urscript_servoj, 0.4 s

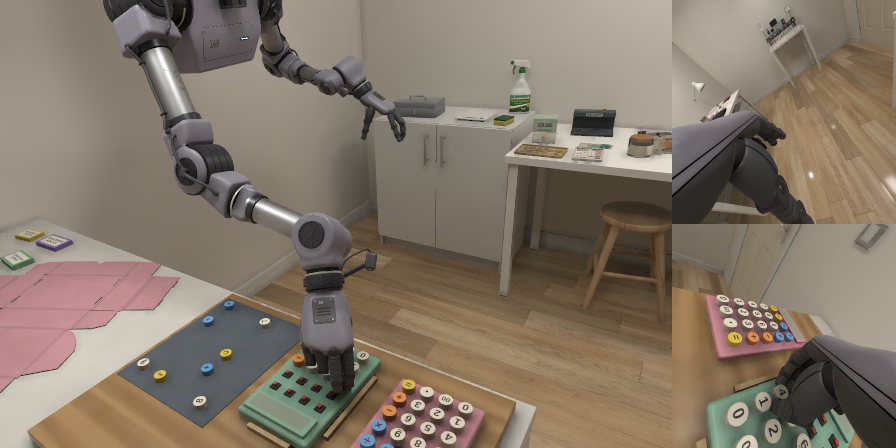R joints 21 14 55 -22 -59 69, 541 -490 54, 0 0 -100, 46 -89 0, 15, tips 15 31 124, 22 62 125, 5 61 125, -12 43 56, -28 40 51. L joints -40 50 136 13 -55 42, 326 365 202, 0 0 -100, -100 0 0, 96, tips 15 12 123, 26 -105 124, 5 -106 125, -16 -106 122, -40 -102 103. Torso joints 692. Base. Camera 800 -1012 588, -39 82 -42, 91 40 -8
servoj([0.3641, 0.2374, 0.9611, -0.3887, -1.0234, 1.2028]) # right
rq_move(214) # right
set_thumb([0.015, 0.031, 0.124]) # right
set_index([0.022, 0.062, 0.125]) # right
set_middle([0.005, 0.061, 0.125]) # right
set_ring([-0.012, 0.043, 0.056]) # right
set_little([-0.028, 0.040, 0.051]) # right
servoj([-0.6901, 0.8733, 2.3650, 0.2195, -0.9580, 0.7322]) # left
rq_move(0) # left
set_thumb([0.015, 0.012, 0.123]) # left
set_index([0.026, -0.105, 0.124]) # left
set_middle([0.005, -0.106, 0.125]) # left
set_ring([-0.016, -0.106, 0.122]) # left
set_little([-0.040, -0.102, 0.103]) # left
set_torso([0.692])
set_base([0.000, 0.000, 0.0000])

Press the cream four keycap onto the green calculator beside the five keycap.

servoj([0.3167, 0.2562, 1.1042, -0.3518, -1.1332, 1.1844]) # right
rq_move(194) # right
set_thumb([0.015, 0.026, 0.124]) # right
set_index([0.022, 0.067, 0.125]) # right
set_middle([0.005, 0.066, 0.125]) # right
servoj([-0.6951, 0.8782, 2.3657, 0.2170, -0.9550, 0.7383]) # left
set_base([0.000, 0.000, -0.0001])
